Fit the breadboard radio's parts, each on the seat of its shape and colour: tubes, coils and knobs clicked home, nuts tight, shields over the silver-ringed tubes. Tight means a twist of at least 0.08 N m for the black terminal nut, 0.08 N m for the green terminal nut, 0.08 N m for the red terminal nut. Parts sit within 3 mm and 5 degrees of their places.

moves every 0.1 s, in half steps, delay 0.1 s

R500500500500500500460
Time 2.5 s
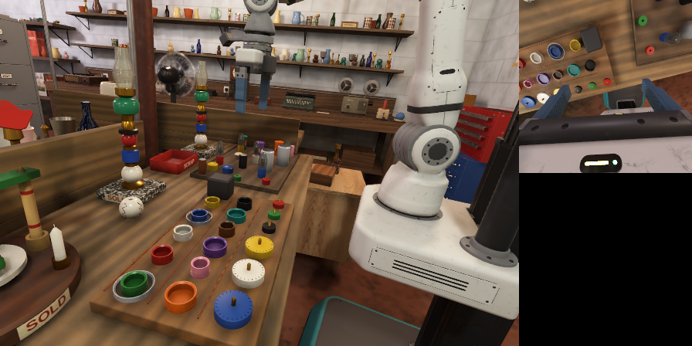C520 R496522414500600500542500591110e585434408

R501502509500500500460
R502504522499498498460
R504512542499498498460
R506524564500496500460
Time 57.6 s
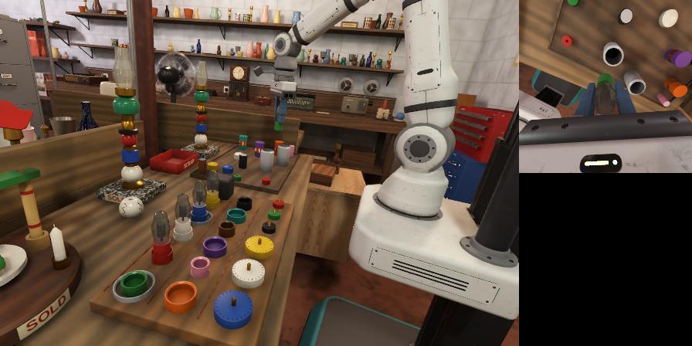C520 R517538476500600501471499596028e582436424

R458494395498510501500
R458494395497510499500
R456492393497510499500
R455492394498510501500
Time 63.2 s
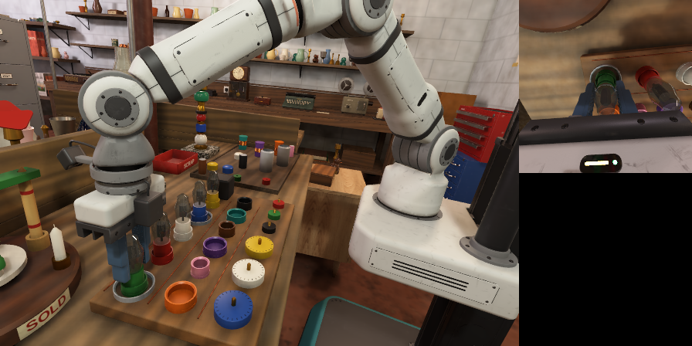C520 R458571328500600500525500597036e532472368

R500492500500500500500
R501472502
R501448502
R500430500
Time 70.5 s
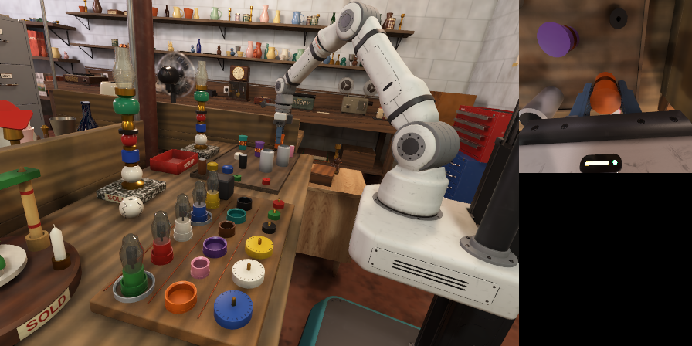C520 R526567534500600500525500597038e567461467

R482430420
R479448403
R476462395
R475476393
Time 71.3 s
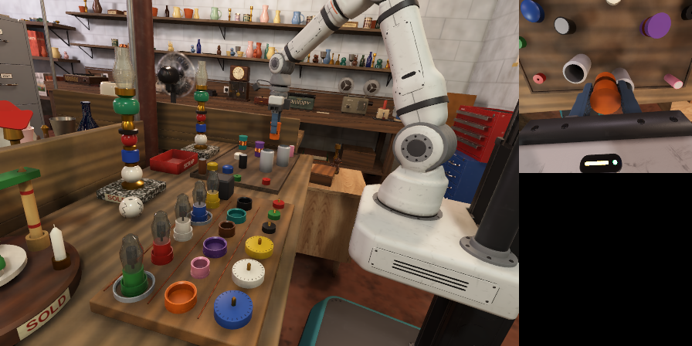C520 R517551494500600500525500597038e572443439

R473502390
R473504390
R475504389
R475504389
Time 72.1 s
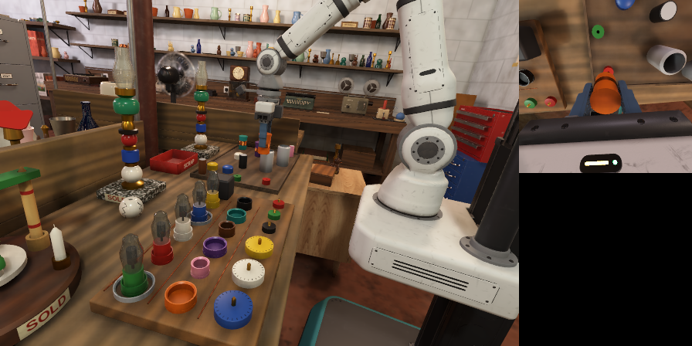C520 R506552447500600501525499597038e575437419

R473504390
R473504390
R473506390
R471506389
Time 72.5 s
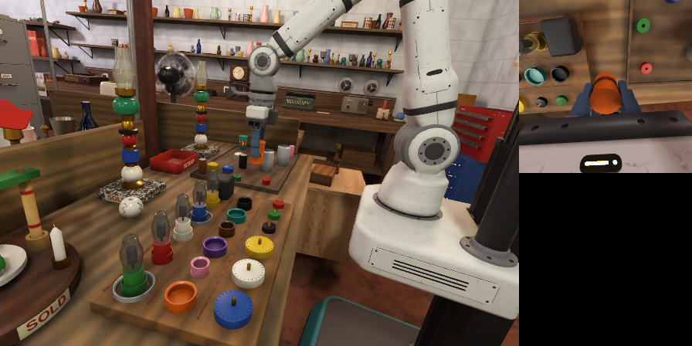C520 R500553423500600501525500597038e574437412

R471504389
R471504389
R471504389
R471506389
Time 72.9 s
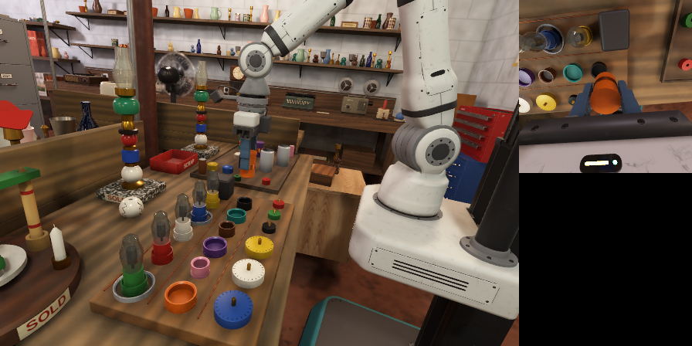C520 R495554400500600500525500597038e569438405

R471504389
R471506389
R471506389
R471510389
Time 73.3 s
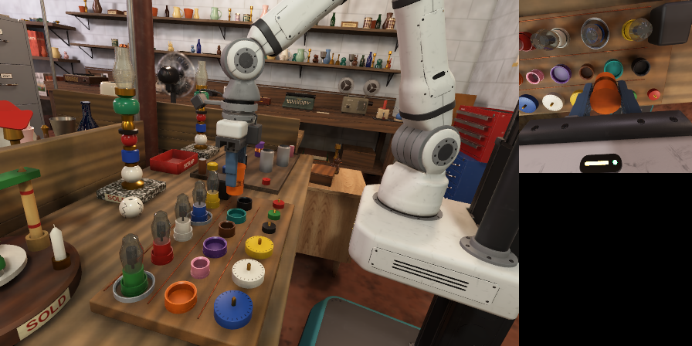C520 R489555376500600500525500597038e563441397

R471510389
R471514389
R472516391500500500500
R473520390
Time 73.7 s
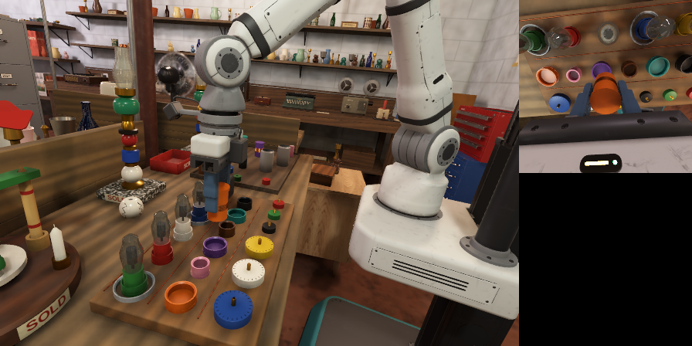C520 R483558353500600500525500597038e555446386

R473522393
R475526401
R479530415
R485526437
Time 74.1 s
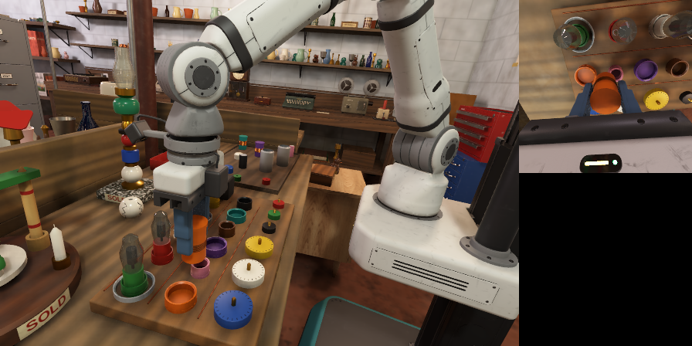C520 R478563331500600501525499597038e547455374

R490520460
R493510481
hold
hold
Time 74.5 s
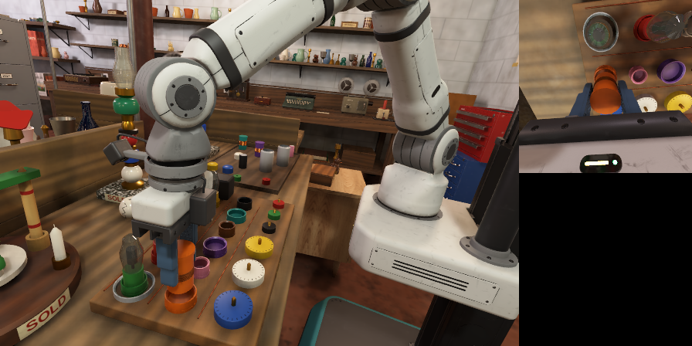C520 R476567323500600500525500597038e544461368

hold
hold
R502508499
R502518499
R502520499
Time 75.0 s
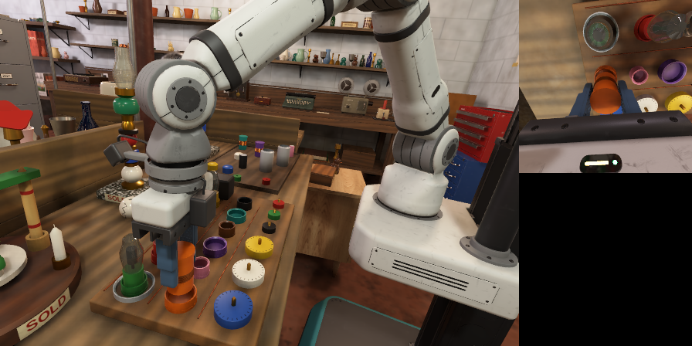C520 R476568323500600500525500597038e543461368

R500516500
R500516500
R500520500
R500522500
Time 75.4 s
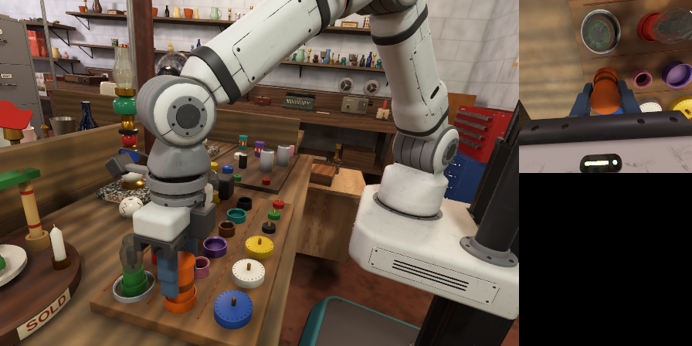C520 R476572323500600500525500597038e542463367

R500524500
R500530500
R500534500
hold
R500530500
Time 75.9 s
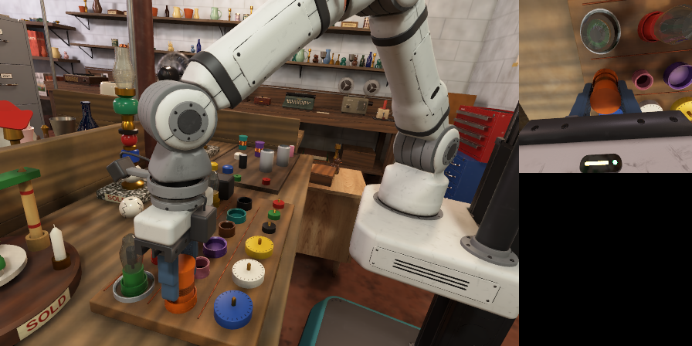C520 R476573323499600500525500597038e541463366

R500520500
R500508500
R500502500
R500496500
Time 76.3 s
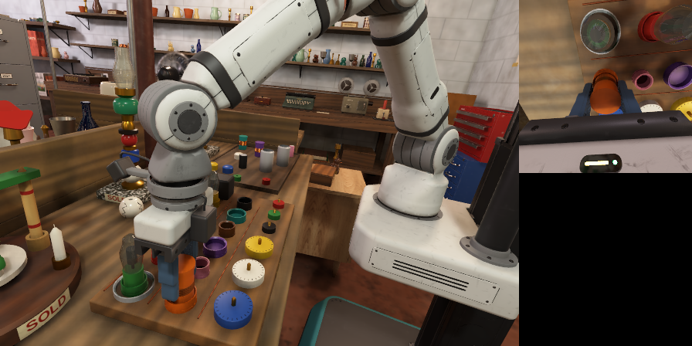C520 R476573323499600500525500597038e542463367

hold
hold
R500496500499500498511
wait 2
R500496500
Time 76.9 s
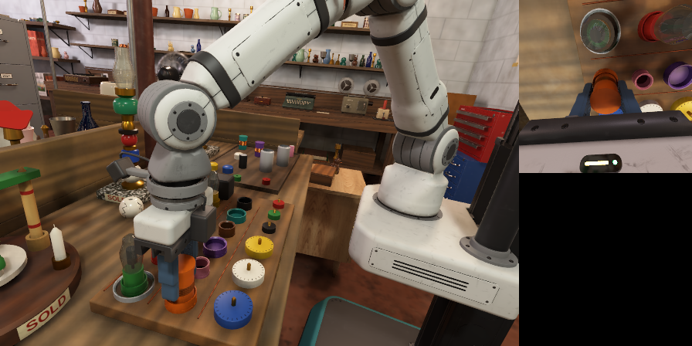C520 R476573323500600500525500597041e542463367

R500496500
R500480500
R501462502
R500452504
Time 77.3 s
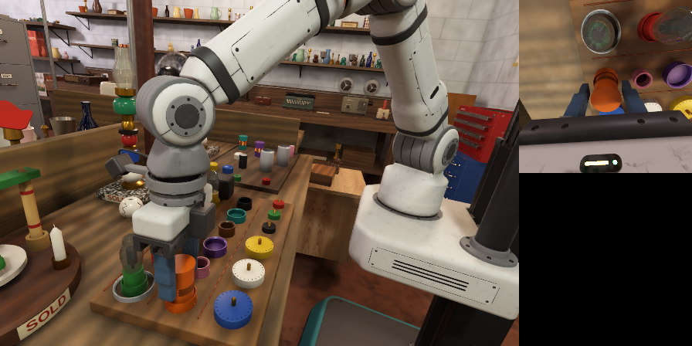C520 R476570323500600499525501597049e542462367

R502454511500500500503
R506470534
R510484559
R512494586
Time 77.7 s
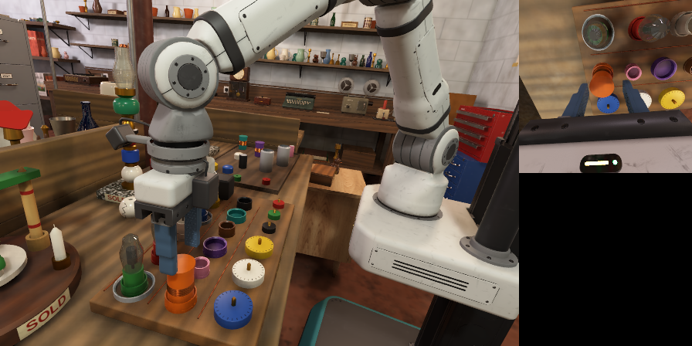C520 R477562326500600499525501597052e546458371

R515496603
R519498612
R518498615
R517500613
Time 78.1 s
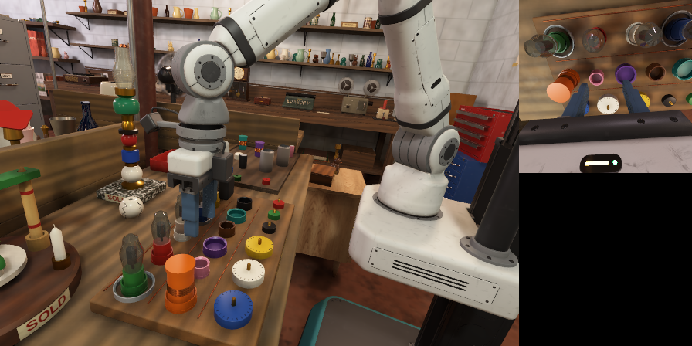C520 R480561347500600499525501597052e550451381

R517500613
R517498613
R517498613
R517498613
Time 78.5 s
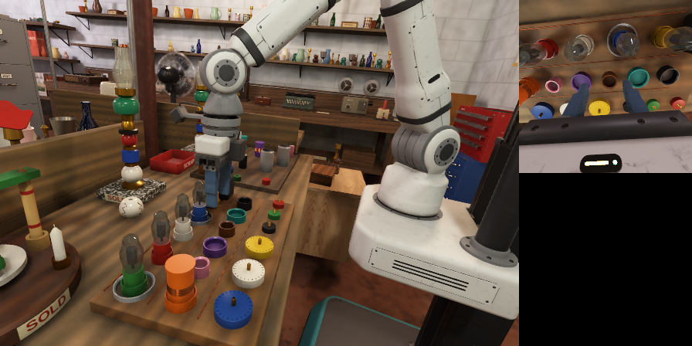C520 R483561371500600499525501597052e555445393

R516498612
R516500612
R517500613
R517498613
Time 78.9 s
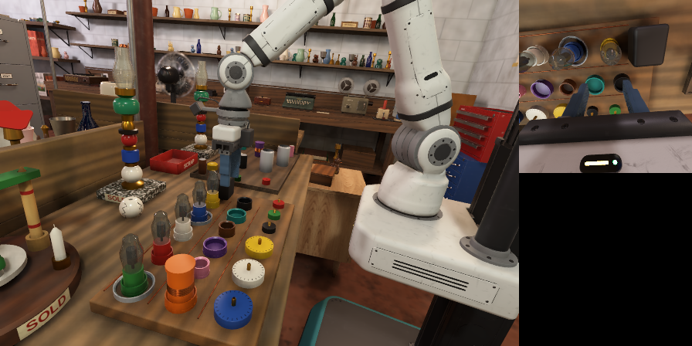C520 R486560395500600499525501597052e559442402

R517498613
R516498612
R516500612
R516500612
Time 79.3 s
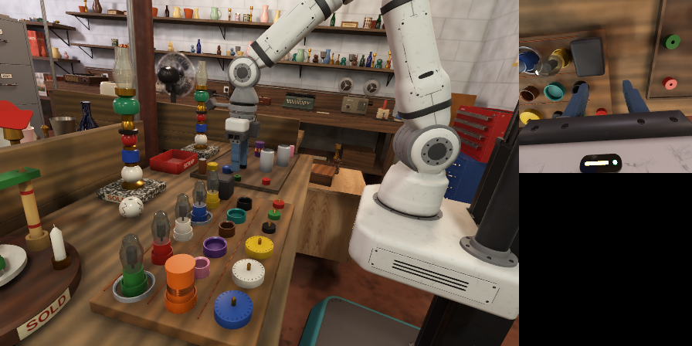C520 R490560419500600499525501597052e561441411

R517500613
R515498615
R515498615
R514498613
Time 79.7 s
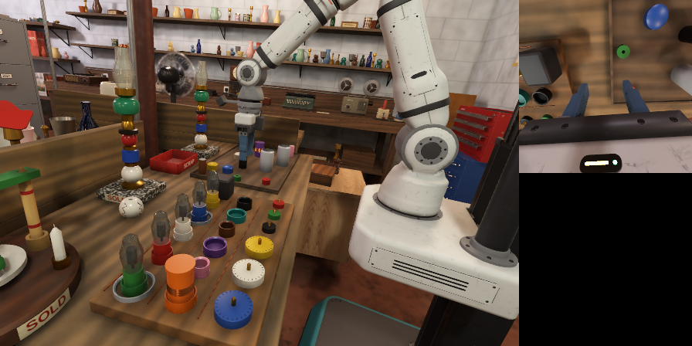C520 R494560444500600499525501597052e562442420

R514498613
R514498613
R515498615
R517500613
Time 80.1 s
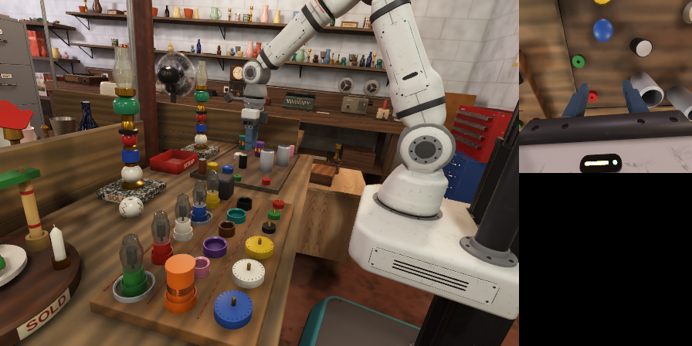C520 R497560468500600499525501597052e561444431

R515500615
R514498613
R514498613
R516502612
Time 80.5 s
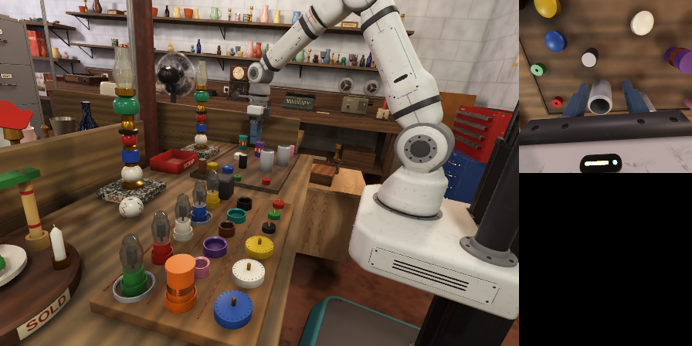C520 R500560492500600499525500597052e560449442

R516508612
R514516604
R513522591
R511520568
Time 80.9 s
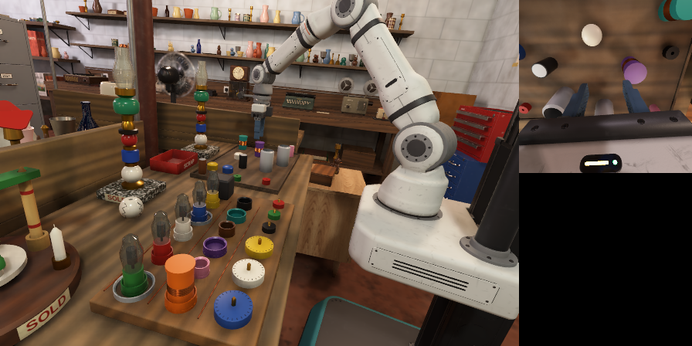C520 R504561515500600500525500597052e558457455

R506514545
R502506522501500502500
hold
R500498500
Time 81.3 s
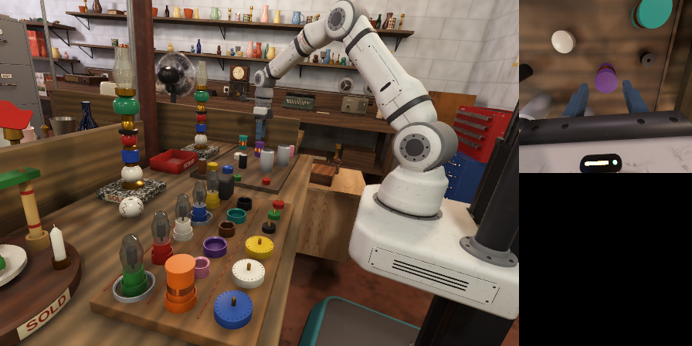C520 R505565526500600500525500597052e558462462

hold
R500502500
R500514500
R500532500
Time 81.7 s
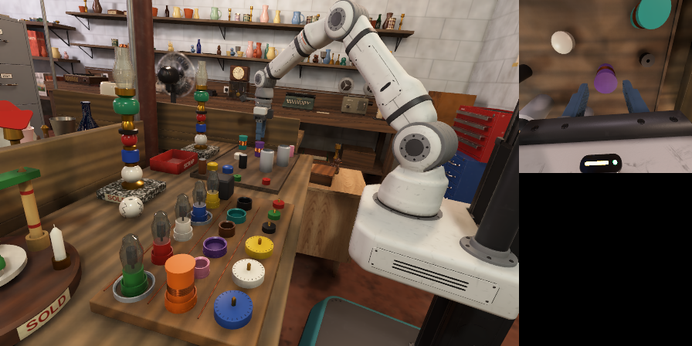C520 R505565526500600500525500597052e558462462

R500548500
R500554500
R500544500
R502530499
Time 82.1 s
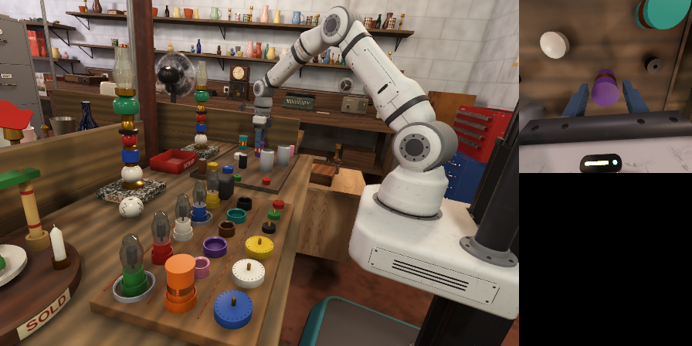C520 R505575526500600500525500597052e556465465

R502514499
hold
hold
R500500500500500500460
R500500500500500500460
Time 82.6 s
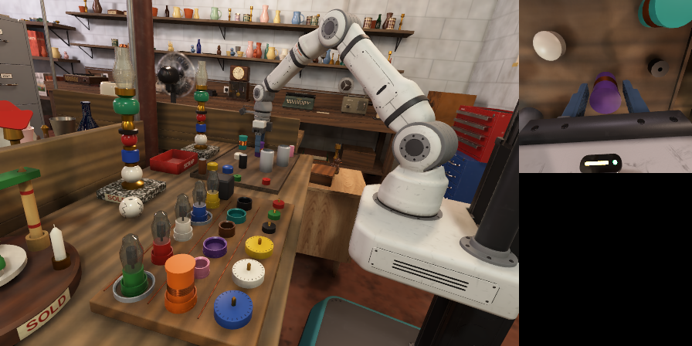C520 R505578526500600500525500597052e555467466

R500500500500500500460
R500500500500500500460
R500500500500500500460
hold
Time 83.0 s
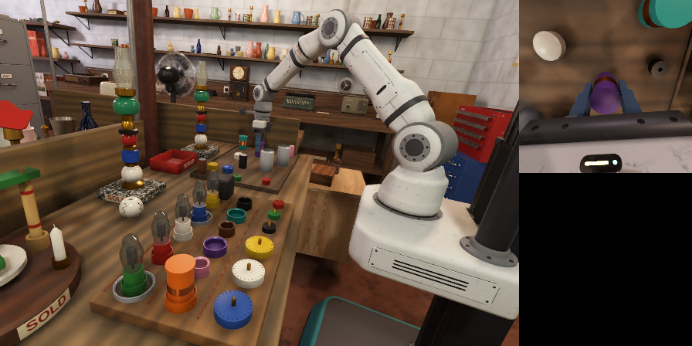C520 R505578526500600500525500597038e555467466

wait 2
R500480500
R499458498
R499432487
R498416469
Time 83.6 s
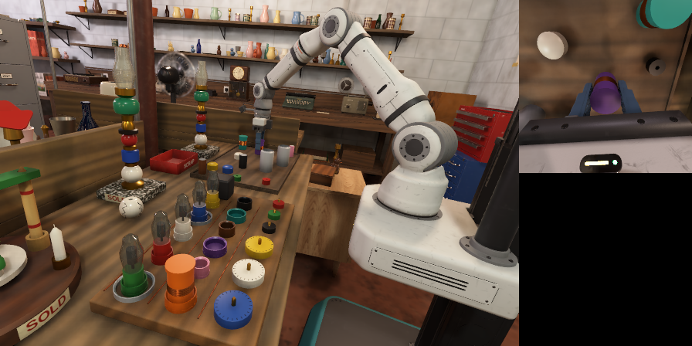C520 R505574526500600500525500597038e556465465

R494416443
R491428424
R489446408
R488458400
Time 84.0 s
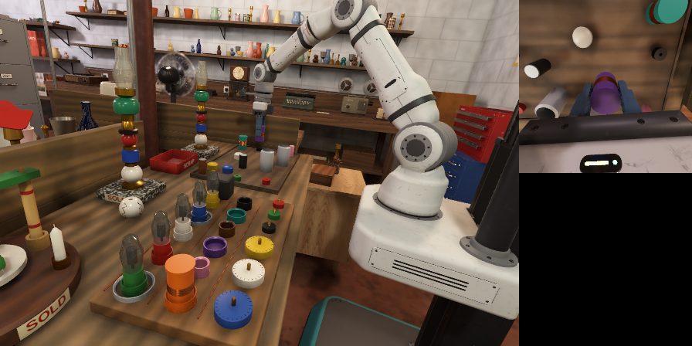C520 R504557515500600500525500597038e560455454

R487470393
R487478393
R486486392
R488492391
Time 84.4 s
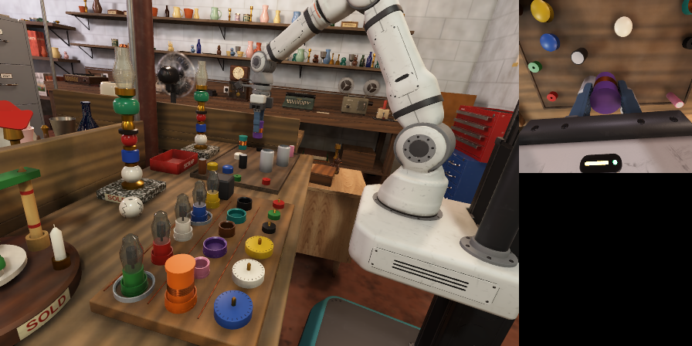C520 R501550494500600500525500597038e564446440

R488496391
R488498391
R486500392
R486500392
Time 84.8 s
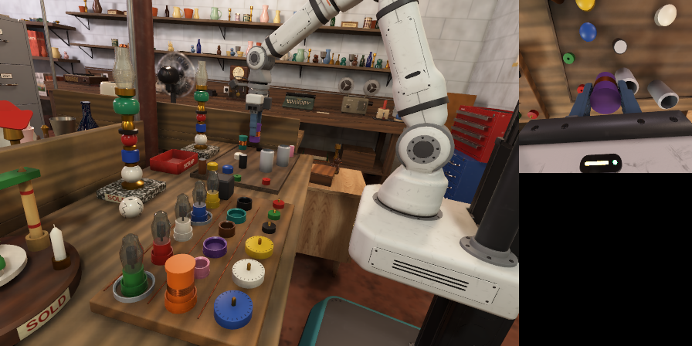C520 R498549470500600500525500597038e567441428

R488500391
R488500391
R486502392
R486502392
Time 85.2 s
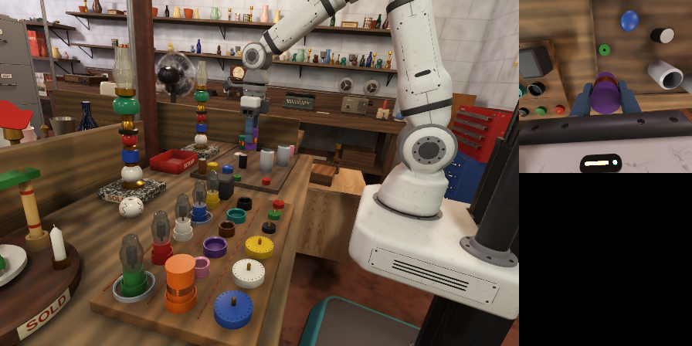C520 R496549447500600500525500597038e569439419

R486500392499500498500
R486500392
R486502392
R486504392
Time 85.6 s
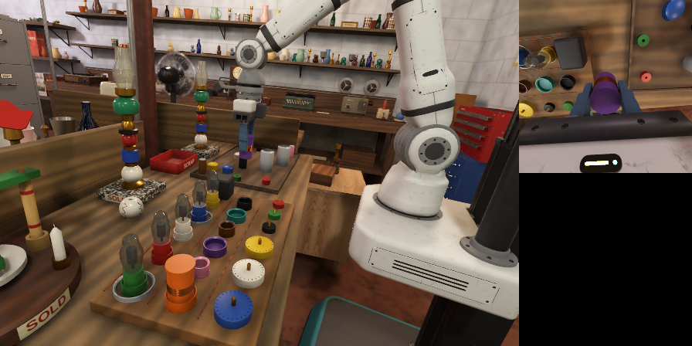C520 R493550424500600500525499597038e569438412

R486504392
R483506391
R484510393
R486514392
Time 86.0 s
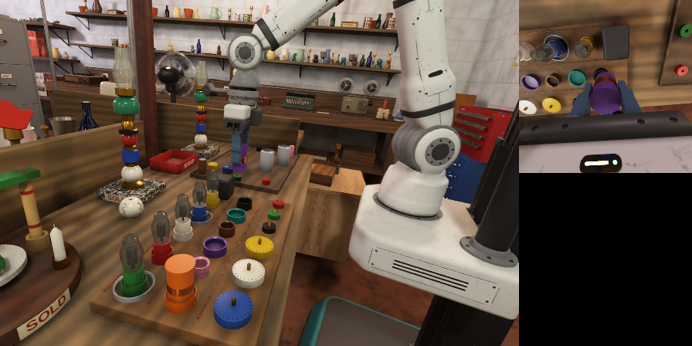C520 R490551400500600500525500597038e567439405

R486518392
R485522394
R485528397
R486534399
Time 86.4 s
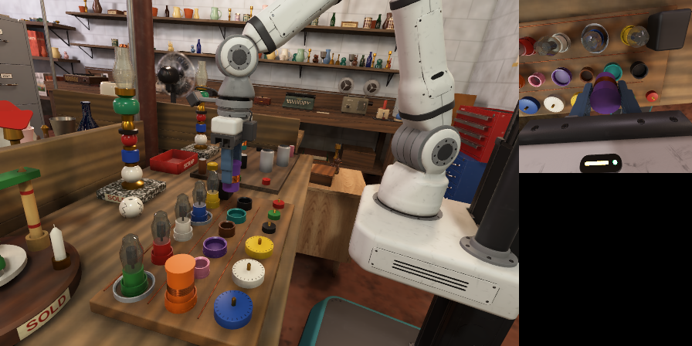C520 R487555375500600500525500597038e559443394

R486540408
R488544423500500500500
R493538446
R495528465
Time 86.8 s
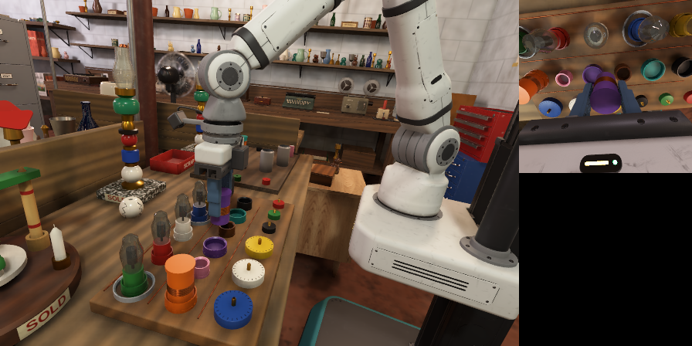C520 R484563358501600500525500597038e553448386

R498514485
hold
hold
hold
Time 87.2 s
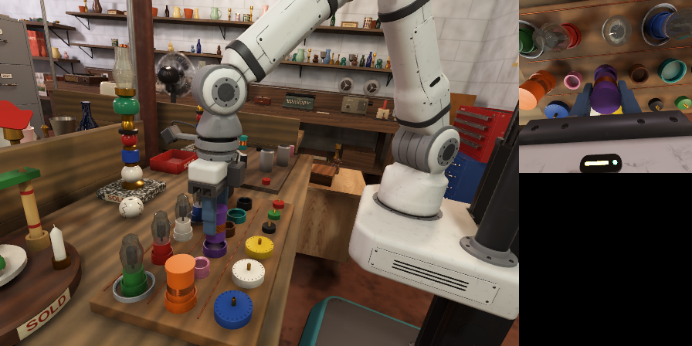C520 R484567353500600500525500597038e550450383

R500506500
R500514500
R500518500
R500518500
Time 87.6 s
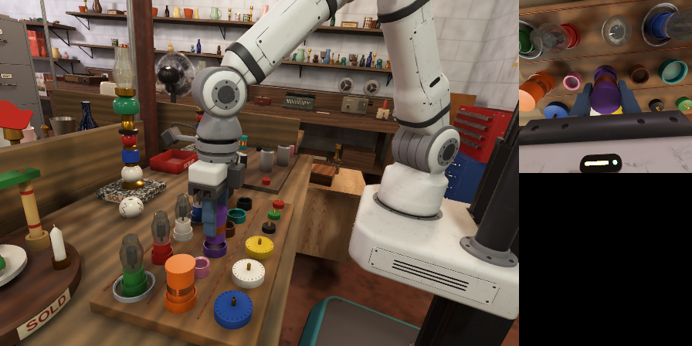C520 R484568353500600500525500597038e550450383

R500518500
R500520500
R500520500
R501522502
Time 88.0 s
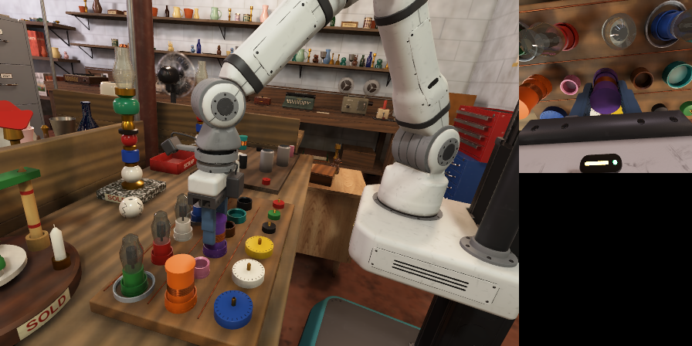C520 R484572353500600500525500597038e548452382

R501528502500500500500
R501532502
hold
R500530500
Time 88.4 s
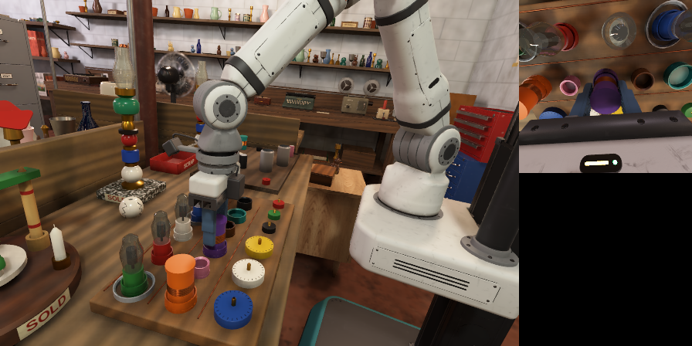C520 R484573353499600500525501597038e547452382

R500518500
R500506500
R500498500
R500494500
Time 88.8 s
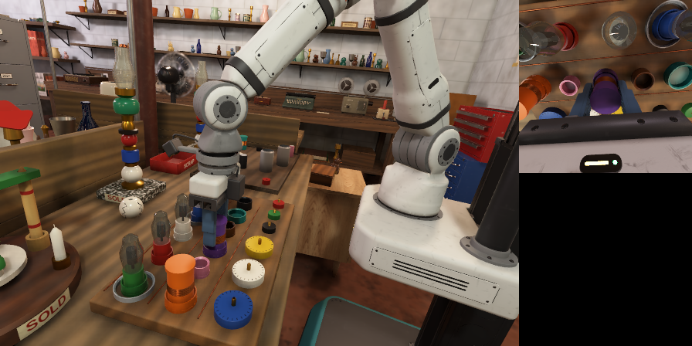C520 R484573353499600500525501597038e548452382

R500492500
hold
hold
R500492500502500499511
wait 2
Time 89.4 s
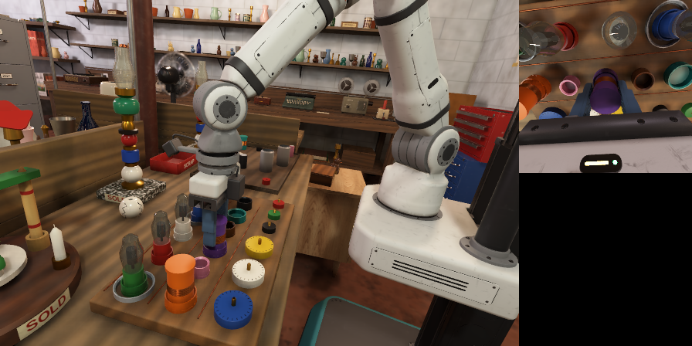C520 R484573353499600500525500597038e548452382

hold
R501492502
R501472502
R502450503500500500503
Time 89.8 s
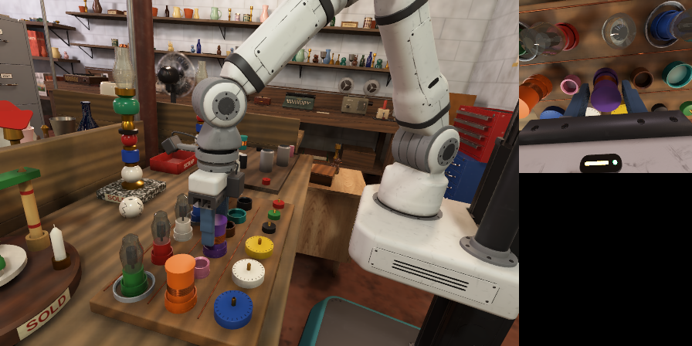C520 R484571353500600500525500597049e549451382

R501432506
R499430526
R501440556
R502458585
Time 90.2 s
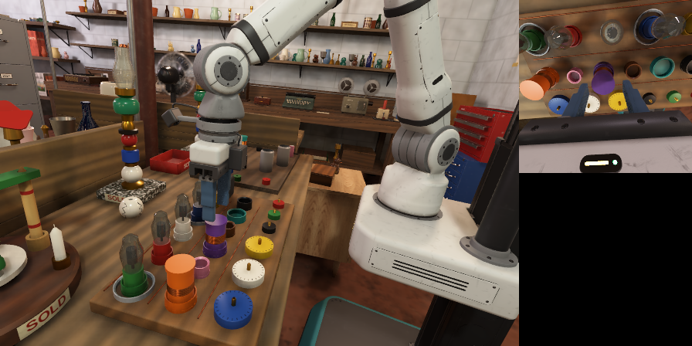C520 R484558355500600500525500597052e555447386

R502472604
R503484613
R504492615
R504498615
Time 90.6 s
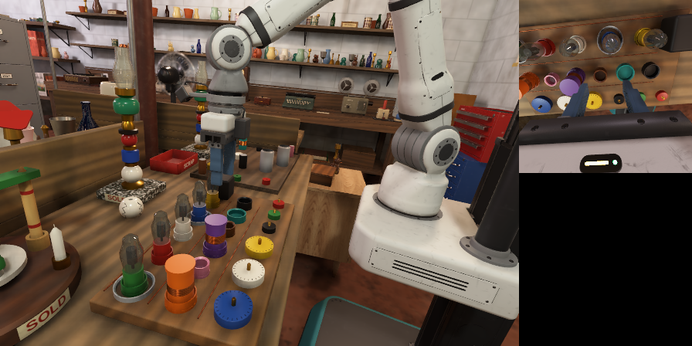C520 R484551376500600500525500597052e560442396

R501502614
R501506614500500500500
R501508614
R504510615
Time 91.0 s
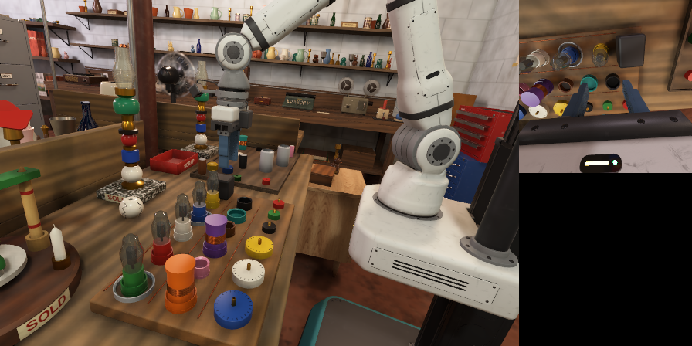C520 R484552400500600500525500597052e562441405

R504510615
R502510616
R501510614
R501510614
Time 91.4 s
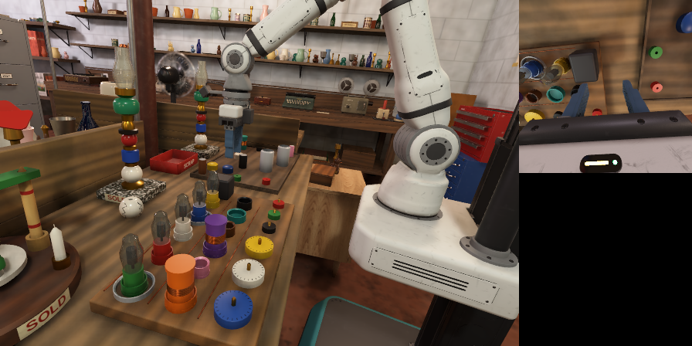C520 R485554425500600499525501597052e561441413

R501510614
R501510614
R501510614
R502510616
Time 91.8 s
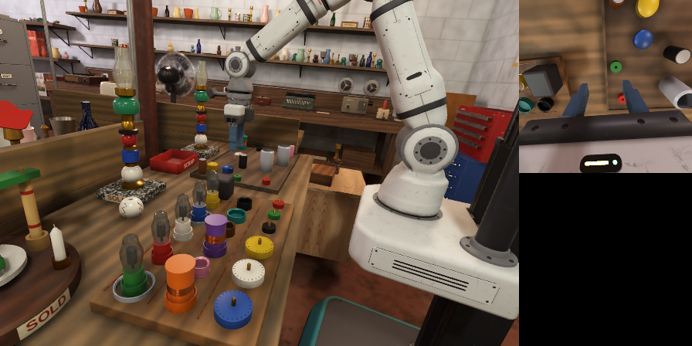C520 R485556449500600499525500597052e558444423

R502510616
R501510614
R501510614
R501510614
